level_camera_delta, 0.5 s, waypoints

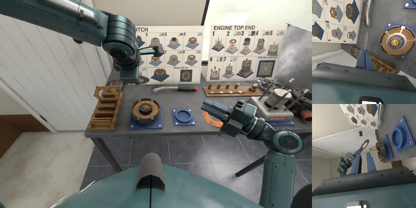R 171 298 285, -78 -1 62, -1 100 0, 16. L -78 249 390, -2 80 60, 1 60 -80, 1. Base. Camera 434, 0 72 70, 100 0 0

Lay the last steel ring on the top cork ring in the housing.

R500500500 L529557422564500501499 B500500500
